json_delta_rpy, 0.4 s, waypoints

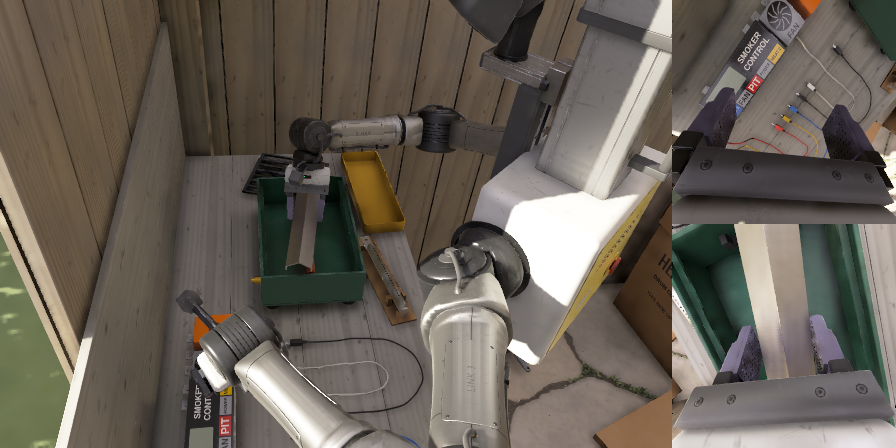R 483 87 158, -30 36 -89, 77 64 0, 54. L 240 483 249, 40 -23 -89, -20 -97 16, 94. Base. Camera -161 768 965, 47 -58 -66, -74 -67 6

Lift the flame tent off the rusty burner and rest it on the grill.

{"right": {"position": {"x": -18.1, "y": 35.9, "z": -1.2}, "rotation": {"roll": 0.0, "pitch": 0.2, "yaw": -24.9}, "grip": 0.46}, "left": {"position": {"x": 0.3, "y": 0.1, "z": 0.1}}}
